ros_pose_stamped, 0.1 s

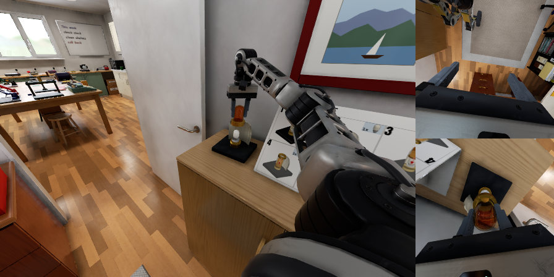R 418 -581 183, 1 0 -100, 69 72 0, 42. L 226 335 408, 0 0 -100, 0 100 0, 110. Base. Head -46 30. Camera 103 -65 403, 60 -62 -50, -72 -70 0
right_pose: {position: {x: 0.4177, y: -0.5814, z: 0.1827}, orientation: {x: 0.375, y: 0.927, z: 0.000, w: 0.004}}
right_gripper: {position: 0.0421}
left_pose: {position: {x: 0.2256, y: 0.3353, z: 0.4084}, orientation: {x: 0.000, y: 1.000, z: 0.000, w: 0.000}}
left_gripper: {position: 0.1100}
base: {forward: 0.0000, left: 0.0000, turn_left: 0.000}
head: {pan: -0.800, tilt: 0.524}

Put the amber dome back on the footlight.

right_pose: {position: {x: 0.4184, y: -0.5821, z: 0.1717}, orientation: {x: 0.375, y: 0.927, z: 0.000, w: 0.004}}
right_gripper: {position: 0.0372}
left_pose: {position: {x: 0.2256, y: 0.3354, z: 0.4084}, orientation: {x: 0.000, y: 1.000, z: 0.000, w: 0.000}}
base: {forward: -0.0001, left: 0.0000, turn_left: 0.000}
